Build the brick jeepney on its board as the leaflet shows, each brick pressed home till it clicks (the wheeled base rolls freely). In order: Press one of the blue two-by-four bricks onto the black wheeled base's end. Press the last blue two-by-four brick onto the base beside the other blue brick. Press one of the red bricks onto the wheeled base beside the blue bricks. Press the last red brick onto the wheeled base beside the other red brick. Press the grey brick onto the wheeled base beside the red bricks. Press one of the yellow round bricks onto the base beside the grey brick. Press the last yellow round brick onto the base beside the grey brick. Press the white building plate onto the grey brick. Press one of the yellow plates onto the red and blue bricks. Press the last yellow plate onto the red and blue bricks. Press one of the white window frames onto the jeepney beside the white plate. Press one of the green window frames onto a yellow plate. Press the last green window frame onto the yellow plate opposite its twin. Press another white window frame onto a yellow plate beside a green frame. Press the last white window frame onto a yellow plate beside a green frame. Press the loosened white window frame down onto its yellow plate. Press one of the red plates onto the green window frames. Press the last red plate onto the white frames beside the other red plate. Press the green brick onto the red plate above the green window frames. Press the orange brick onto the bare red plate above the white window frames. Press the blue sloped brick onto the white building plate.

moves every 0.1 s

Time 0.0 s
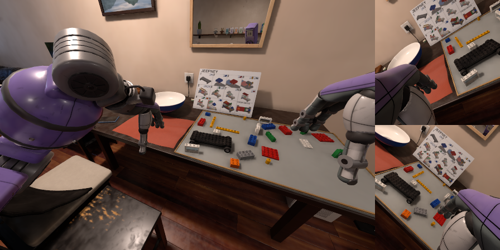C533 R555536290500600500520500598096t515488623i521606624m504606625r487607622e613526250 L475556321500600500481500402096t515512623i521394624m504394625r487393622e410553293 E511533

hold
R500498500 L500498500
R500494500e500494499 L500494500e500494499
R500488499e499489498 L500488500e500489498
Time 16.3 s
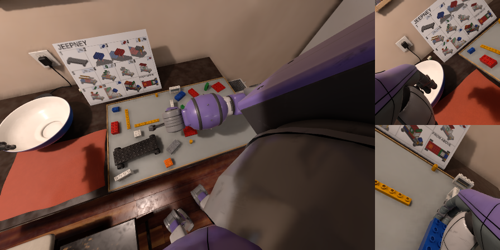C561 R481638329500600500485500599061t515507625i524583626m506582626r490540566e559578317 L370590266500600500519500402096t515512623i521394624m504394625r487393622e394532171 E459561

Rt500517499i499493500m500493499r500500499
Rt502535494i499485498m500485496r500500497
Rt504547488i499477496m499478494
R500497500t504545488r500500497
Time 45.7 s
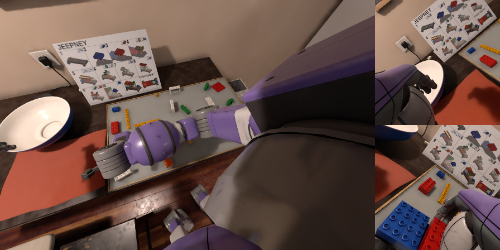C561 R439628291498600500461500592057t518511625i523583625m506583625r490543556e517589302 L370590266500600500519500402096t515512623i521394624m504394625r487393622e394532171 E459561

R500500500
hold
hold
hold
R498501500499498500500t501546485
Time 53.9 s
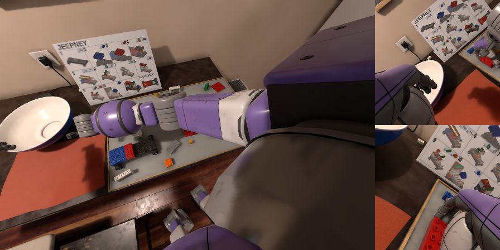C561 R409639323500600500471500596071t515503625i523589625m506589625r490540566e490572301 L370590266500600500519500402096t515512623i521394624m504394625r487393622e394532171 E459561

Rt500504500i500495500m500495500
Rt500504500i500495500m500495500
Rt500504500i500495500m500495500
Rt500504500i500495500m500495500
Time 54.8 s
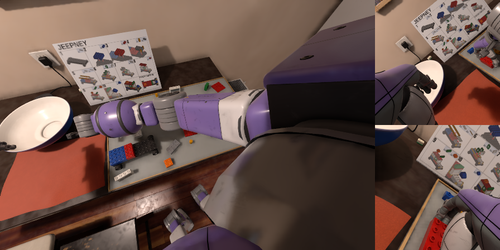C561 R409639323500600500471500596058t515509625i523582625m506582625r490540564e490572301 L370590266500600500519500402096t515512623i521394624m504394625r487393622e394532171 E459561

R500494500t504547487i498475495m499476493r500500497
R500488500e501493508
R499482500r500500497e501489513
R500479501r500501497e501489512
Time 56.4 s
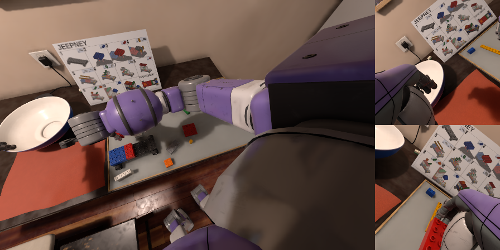C561 R430616306498600499464500593057t515510625i523581625m506582625r490543556e508572317 L370590266500600500519500402096t515512623i521394624m504394625r487393622e394532171 E459561

R537502471499497500500e521510502
R534512473500497500500e521513499
R524521481500498499500e516513496
R513524489e511510495
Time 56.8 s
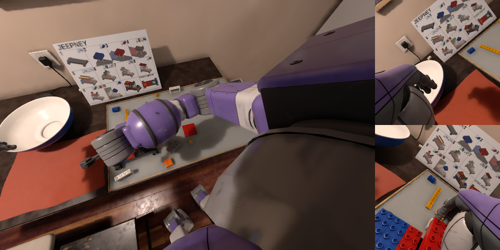C561 R444620296498600499460500592057t515510625i523581625m506582625r490543556e516577317 L370590266500600500519500402096t515512623i521394624m504394625r487393622e394532171 E459561

R506523495499499499500e507508496
R502518498e505506497
R501510500e502503498
R500503500
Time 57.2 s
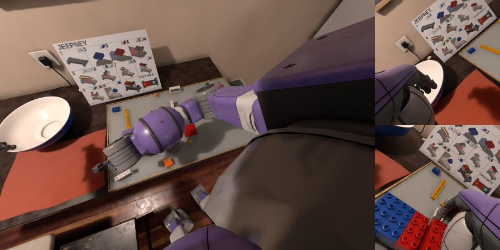C561 R445627294499600499459501591057t515510625i523581625m506582625r490543556e519579315 L370590266500600500519500402096t515512623i521394624m504394625r487393622e394532171 E459561

hold
hold
hold
R499502499
R497504499501500499500
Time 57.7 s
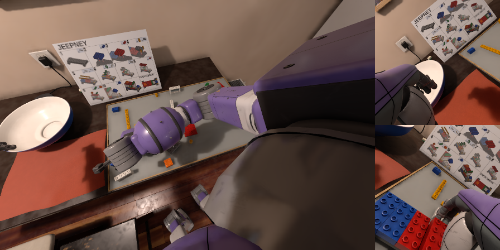C561 R445628294499600499459501591057t515510625i523581625m506582625r490543556e518579315 L370590266500600500519500402096t515512623i521394624m504394625r487393622e394532171 E459561

R498504499
R499503500
hold
hold
Rt503546486
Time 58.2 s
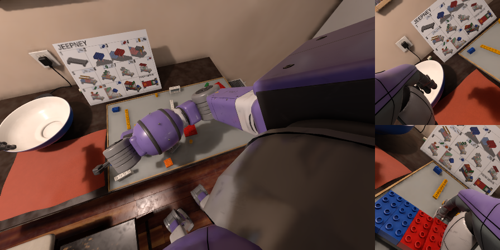C561 R445629294500600499459500591057t515510625i523582625m506582625r490543556e518580314 L370590266500600500519500402096t515512623i521394624m504394625r487393622e394532171 E459561

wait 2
R500501500
R500502500
R500502501
hold
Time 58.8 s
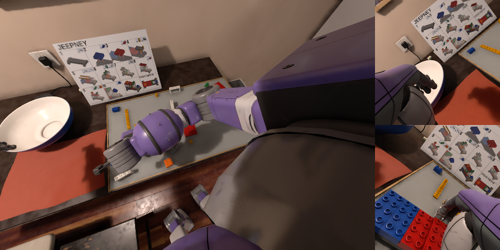C561 R445630294500600499459500591057t515510624i523582625m506582625r490543556e518580314 L370590266500600500519500402096t515512623i521394624m504394625r487393622e394532171 E459561

R500501500
R501501498
R500501499
R499501501
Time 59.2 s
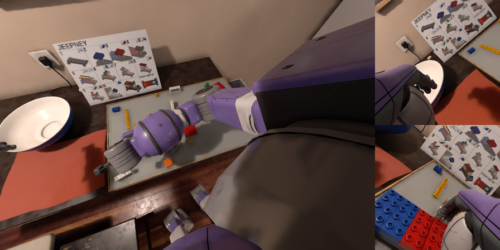C561 R445630294500600499459500591057t515510624i523582625m506582625r490543556e518580314 L370590266500600500519500402096t515512623i521394624m504394625r487393622e394532171 E459561

R500501501
R500502500
R500506500
R500511500
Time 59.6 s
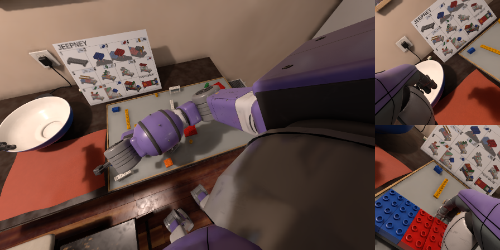C561 R444630294499600500459500591057t515509624i523581625m506581625r490543556e518580314 L370590266500600500519500402096t515512623i521394624m504394625r487393622e394532171 E459561

R501515500500500500500
R502518500
hold
R503515501
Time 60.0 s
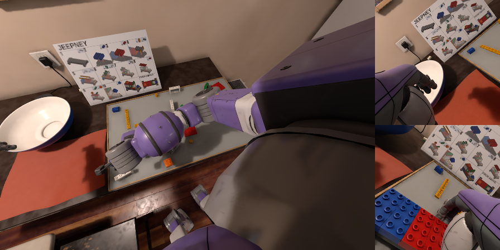C561 R444632294498600500459499591057t515508624i523580625m506580624r490543556e518581313 L370590266500600500519500402096t515512623i521394624m504394625r487393622e393532172 E459561

hold
hold
R502507500500500499500t503537493i499483498m500484497
R500501500500500500500t501513499i500494499m500494499e499498502
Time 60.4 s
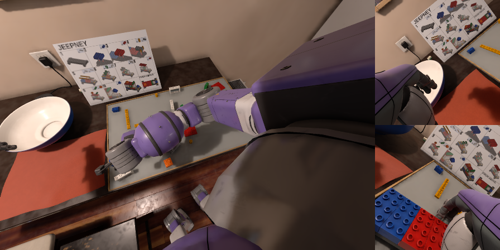C561 R444631294498600500459499591057t515508624i523580625m506580624r490543556e518581313 L370590266500600500519500402096t515512623i521394624m504394625r487393622e393532172 E459561

R499501500t500499500i500501500m500499500
Rt500499500m500501500
Rt500499500i500502500m500502500
Rt500499500i500502500m500502500
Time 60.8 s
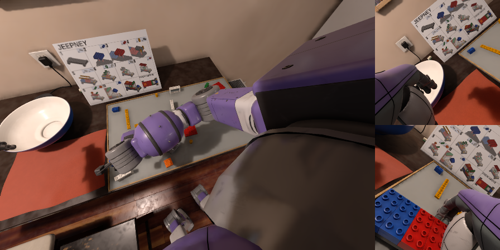C561 R444631294498600500459499591062t515505624i523582625m506582625r490543556e518580314 L370590266500600500519500402096t515512623i521394624m504394625r487393622e394532171 E459561

Rt500495499i500506500m500505500r500499502
R500499500t500493500i500511501m500511501r500499505
R500495500t500496500i500508500r500499505
R500490500t500500501m500505500r500499506
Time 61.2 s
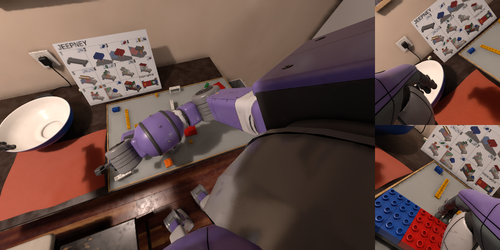C561 R444631294498600500459499591078t515499624i523592626m506592625r490542560e518580314 L370590266500600500519500402096t515512623i521394624m504394625r487393622e394532171 E459561

R500481500r500499505
R500475500r500499504
R500481500t500501500
hold
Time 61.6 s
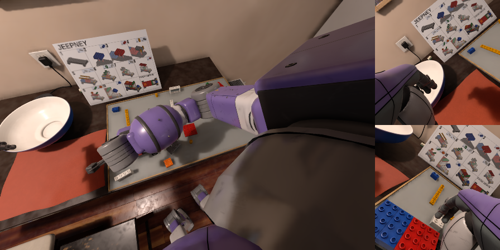C561 R444622294498600500459499591077t515500624i523592625m506592625r490540565e517578315 L370590266500600500519500402096t515512623i521394624m504394625r487393622e394532171 E459561

hold
hold
R500500500
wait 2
R514500501500496500500t500506500i500493500m501494500
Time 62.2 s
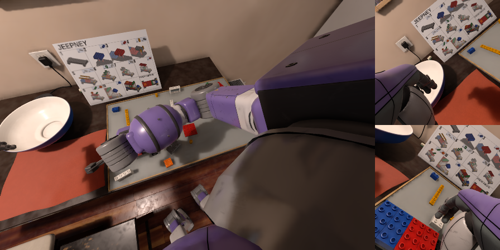C561 R444622294498600500459499591076t515501624i523592625m506592625r490540566e517578315 L370590266500600500519500402096t515512623i521394624m504394625r487393622e394532171 E459561

R529500503500491500500t500512500i500487500m501489500e530493517
R541502505500486500500t500512500i500486500m500488500e543488522
R547502505500484499500t500510500i500494500m500494500e552485521
R551503505500483499500t500503500i500497500m500495500e558482518
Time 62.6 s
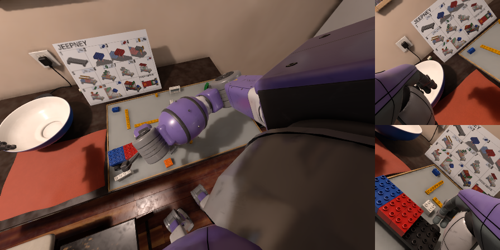C561 R462623296498600500441499581050t515514624i523578625m506580625r490540566e533574323 L370590266500600500519500402096t515512623i521394624m504394625r487393622e394532171 E459561

R550504505500483499500t500503500m500496500e560478515
R545506505500485499500t500503500i500497500m500498500
R537507504500488499500t501516497i500491499m500493498r500500498
R528510503500491499500t500503500i500499500m500498500r500500501
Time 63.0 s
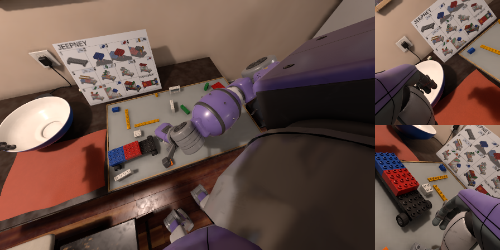C561 R480625298499600500426499567035t516524623i523572625m506574624r490540565e556565327 L370590266500600500519500402096t515512623i521394624m504394625r487393622e394532171 E459561

R520511502500493499500t499497501i500503501m500501501r500500501
R510508500t499492501
R503503500
hold
hold
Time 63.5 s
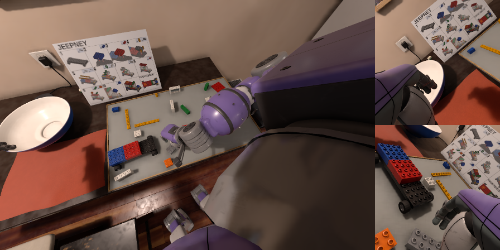C561 R484628298500600500423500563045t515517624i523577626m507577626r490540566e563563327 L370590266500600500519500402096t515512623i521394624m504394625r487393622e394532171 E459561

hold
R500510501
R499519501
R500520500
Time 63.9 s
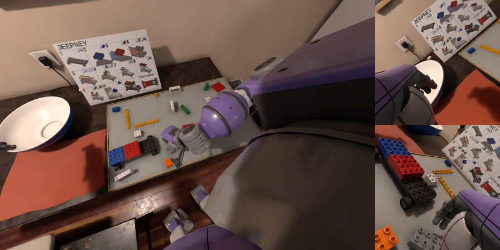C561 R484633298500600500423500563045t515517624i523577626m506577626r490540566e563564326 L370590266500600500519500402096t515512623i521394624m504394625r487393622e394532171 E459561

R500515500e498503499
R500511500
R500508500
hold
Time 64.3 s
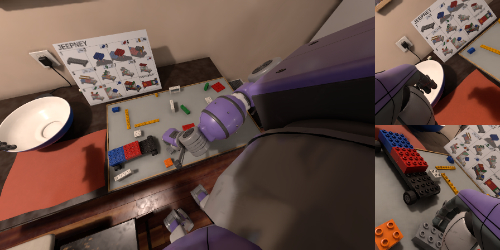C561 R484637298500600500423500563045t515517624i523577626m506577626r490540566e562566325 L370590266500600500519500402096t515512623i521394624m504394625r487393622e394532171 E459561

R500501500
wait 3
Rt500506501i500494500m500494500
Rt500506501
Rt500505500i500494500m500494500
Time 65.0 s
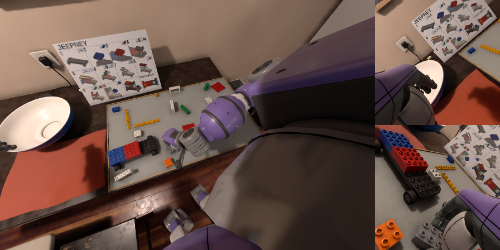C561 R484637298500600500423500563034t515522625i523571626m506571626r490540566e562566325 L370590266500600500519500402096t515512623i521394624m504394625r487393622e394532171 E459561

Rt500506500i500493500m500494500
Rt500506500i500493500m500494500
Rt500505500i500493500m500494500
Rt500505499i500497499m500498499
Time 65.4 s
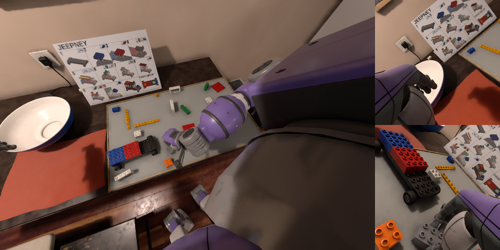C561 R484637298500600500423500563028t515524625i524567626m507567626r490540566e562566325 L370590266500600500519500402096t515512623i521394624m504394625r487393622e394532171 E459561

Rt501512497i499495498m500496498r500500498
Rt502519494i499492497m499493496r500500497
Ri499491497m499492496r500500497
R500497500t502519495i499489497m499490497r500500497
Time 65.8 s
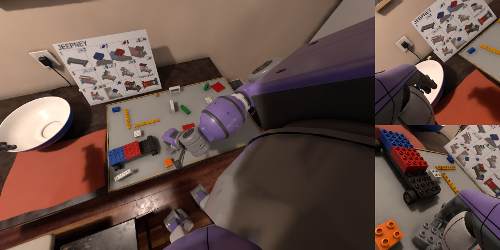C561 R484637298500600500423500563027t515525624i524567625m506567625r490540563e562566325 L370590266500600500519500402096t515512623i521394624m504394625r487393622e394532171 E459561

R500491500r500500497
R500485500r500500497
R500481500m500491497r500501497
R500483500
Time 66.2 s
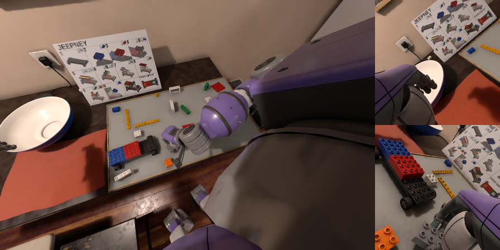C561 R484631298500600500423500563026t515525625i524566625m506567625r490541559e563564326 L370590266500600500519500402096t515512623i521394624m504394625r487393622e394532171 E459561

R500491500r500501497
hold
hold
R488494501500505500500r500501499
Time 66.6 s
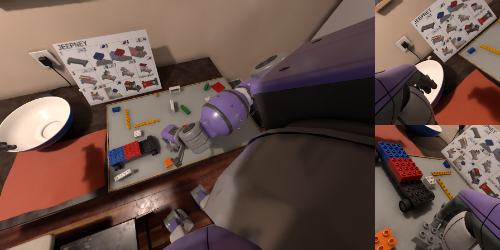C561 R484629298500600500423500564026t515525625i524566625m506567625r490542557e563564326 L370590266500600500519500402096t515512623i521394624m504394625r487393622e394532171 E459561

R476488501500511500500e469512503
R467485500500515500500e457516501
R464486501500517500500e453517497
R464488501500517501500e452517493
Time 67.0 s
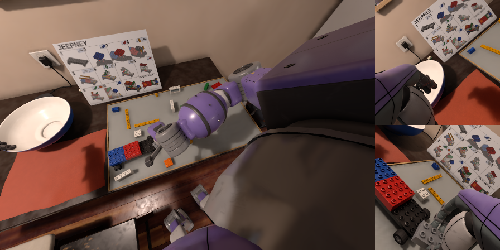C561 R470623299499600500439500580026t515525625i524566625m506567625r490543556e547570326 L370590266500600500519500402096t515512623i521394624m504394625r487393622e394532171 E459561

R464491500501517500500e453516490
R468497500501515500500e459514488
R473504500501513500500
R483511500500508500500
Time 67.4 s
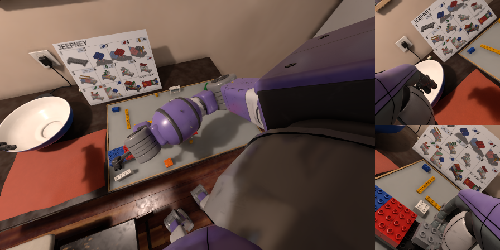C561 R457623299500600501457499590026t515525625i524566625m506567625r490543556e530576321 L370590266500600500519500402096t515512623i521394624m504394625r487393622e394532171 E459561

R491512500500504501500
R497509500
hold
hold
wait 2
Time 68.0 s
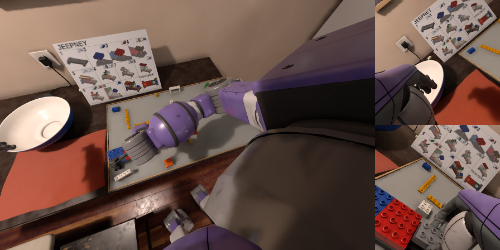C561 R456626299499600501459499591026t515525625i524566625m506567625r490543556e528577319 L370590266500600500519500402096t515512623i521394624m504394625r487393622e394532171 E459561

R499502500500500499500
R498503499
R498504499500500499500
R500503499
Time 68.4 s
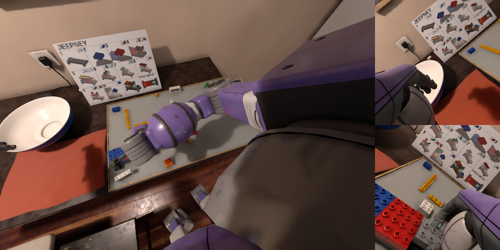C561 R455627298500600501459500591026t515525625i524566625m506567625r490543556e527578319 L370590266500600500519500402096t515512623i521394624m504394625r487393622e394532171 E459561

hold
hold
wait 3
R499501500t503528491i498486496m499487495
R499502500t504536486i498482494m499483493
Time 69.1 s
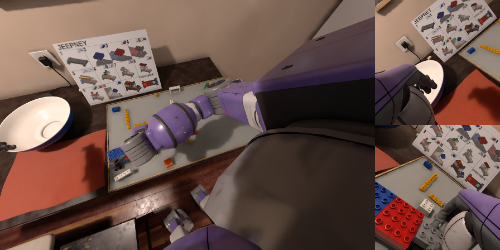C561 R455628298500600501459500591026t515525625i524566625m506567625r490543556e527578319 L370590266500600500519500402096t515512623i521394624m504394625r487393622e394532171 E459561

R500502500t504536485i498481494
R500502500500501500500t504536485m499483492r500501500
R500501501
R499500502
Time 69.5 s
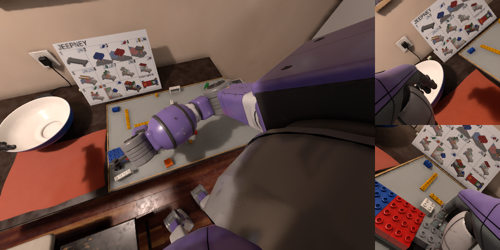C561 R455628298500600500460500592025t515526624i525566626m506566625r490543556e527579318 L370590266500600500519500402096t515512623i521394624m504394625r487393622e394532171 E459561

R500500500
R501500498
R501501499
R499501502
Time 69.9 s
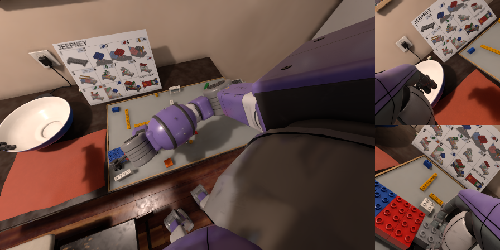C561 R455628298500600501460500592025t515526624i525566626m506566625r490543556e527579318 L370590266500600500519500402096t515512623i521394624m504394625r487393622e394532171 E459561

R499501501
R500502500
R501506500
R501510500
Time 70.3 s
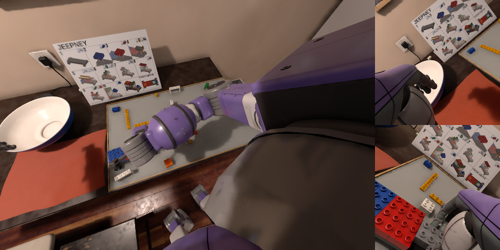C561 R455629298500600501460499592025t515526624i524566626m506566625r490543556e527579318 L370590266500600500519500402096t515512623i521394624m504394625r487393622e394532171 E459561

R501514500
R501516500e500502499
R502514500
hold
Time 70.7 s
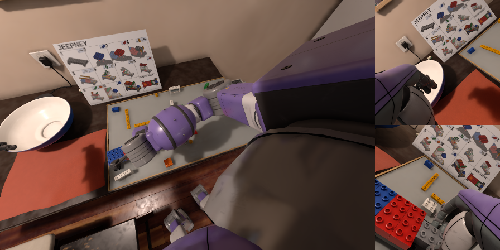C561 R454630299499600501460499592025t515525624i524565625m506565624r490543556e527579319 L370590266500600500519500402096t515512623i521394624m504394625r487393622e394532172 E459561

hold
hold
R503512500t504535487m500485495
R501507500500500499500t502517496i499492498m500492498
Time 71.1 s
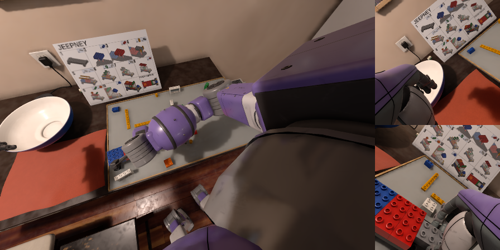C561 R454630299499600501460499592025t515525624i524565625m506565624r490543556e527579318 L370590266500600500519500402096t515512623i521394624m504394625r487393622e394532172 E459561

R500501500500500500500t500499500i499500500m499500500
R500501500i500501500m499501500
Rt500499500i500502500m500501500
R500501500t500499500i500502500m500502500
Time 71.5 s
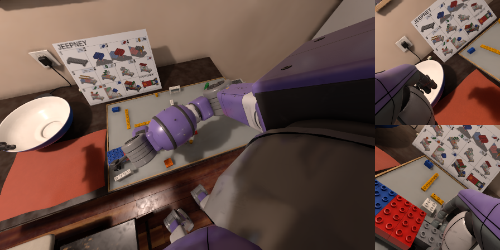C561 R454630298499600501460499592030t515522624i524567625m506567625r490543556e527579318 L370590266500600500519500402096t515512623i521394624m504394625r487393622e394532171 E459561

Rt500498500i500503500m500503500
Rt500492500i500508500m500510500r500498504
R500499500t500494500m501508501r500497506
R500496500t500497500m501505501r500497507
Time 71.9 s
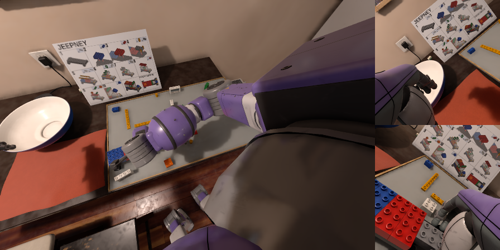C561 R454630298499600501460499592043t515517624i524574626m506576625r490541560e527579318 L370589266500600500519500402096t515512623i521394624m504394625r487393622e394532171 E459561

R500490500r500499505
R500480500r500500504
R500475500
R500482500
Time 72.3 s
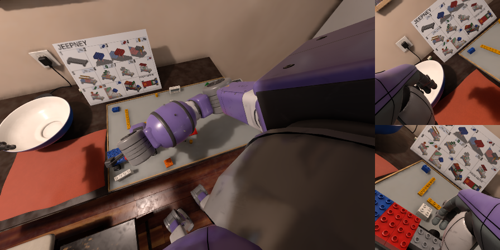C561 R454622298499600501460499592045t515517624i524576626m507577626r490540566e526577319 L370590266500600500519500402096t515512623i521394624m504394625r487393622e394532171 E459561

hold
hold
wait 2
Ri499502500m500499499
Rt500494501i498509501m499490495
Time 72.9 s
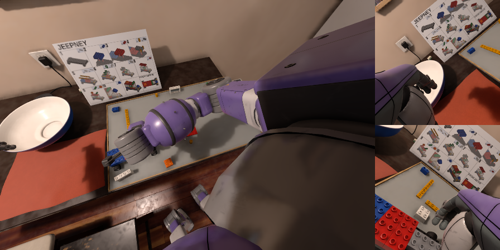C561 R454621298499600501460499592045t515517624i524576626m507576625r490540566e526577320 L370590266500600500519500402096t515512623i521394624m504394625r487393622e394532171 E459561

Rt500483501i495519501m498477480
Rt500476499i493522499m499471462
Rt501478498i494519497m501479459
Ri496511497m501491472
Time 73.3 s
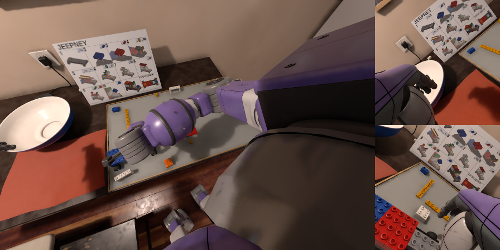C561 R454621298499600501460499592065t515493624i517601625m505545587r490540566e526577320 L370590266500600500519500402096t515512623i521394624m504394625r487393622e394532171 E459561

Rm501499489
Rm500500495
Rm500500498
hold
R502500500500499500500t500507501i500491502
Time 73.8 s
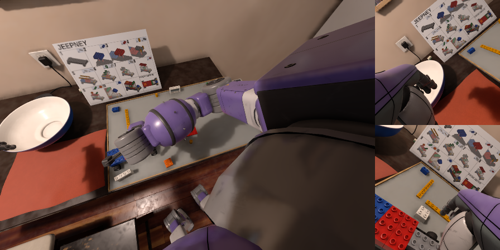C561 R454621298499600501460499592072t516488623i515606624m506544574r490540566e526577320 L370590266500600500519500402096t515512623i521394624m504394625r487393622e394532171 E459561

R513500501500493500500t500513501i500485502e515492509
R524501503500486500500t500515501i500484501e531486516
R531501505500483500500t499513500i499488500
R533502504499482500500t499513500i499488500
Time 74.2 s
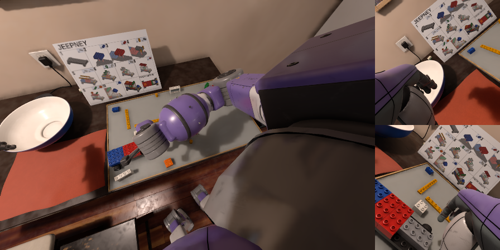C561 R463621299499600501445499584047t515504624i515588625m506544574r490540566e537572325 L370590266500600500519500402096t515512623i521394624m504394625r487393622e394532171 E459561

R532501504499482500500t500514500i500488500
R531502504500482499500t500513500i500488500
R529503507500481499500t500510500i500488500
R526502510500481500500t500509500i500495500
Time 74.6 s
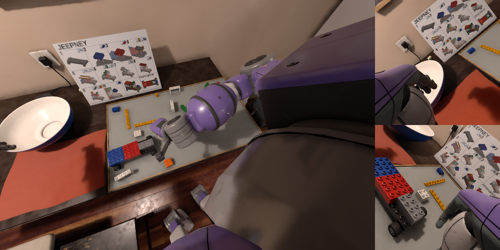C561 R476622302500600501424499565024t515520624i515573626m506543574r490540566e557563328 L370590266500600500519500402096t515512623i521394624m504394625r487393622e394532171 E459561

R525502512499482500500t500498500e541468502
R527503513499482500500t501509498i502487497m500500499r500500499e540466499
R530503510499482500500t500501500i500497500m500501500r500500501
R534504506500482500500t501508499i501493499m500500499r501500500
